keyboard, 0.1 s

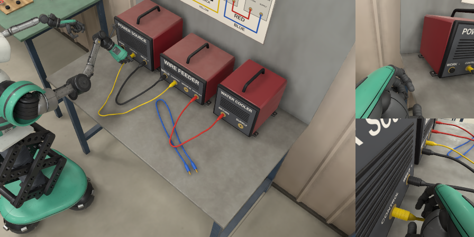R -268 1339 1486, 27 86 43, 73 11 -67, 14, tips 17 27 107, 17 68 108, 6 44 73, -10 40 64, -22 39 57. L -558 1287 1624, 60 71 -37, -64 15 -75, 15, tips 17 -25 107, 17 -67 108, 6 -44 75, -10 -40 66, -22 -39 60. Base. Camera 1398, 1 79 61, 100 -2 0

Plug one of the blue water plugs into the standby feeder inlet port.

R> a4 r8 s2 q3 l1 x1 L> a10 f1 s6 i1 e3 j2 x3 thumb -1 0 -1 index 0 4 -1 middle 0 0 -1 little 1 0 -1
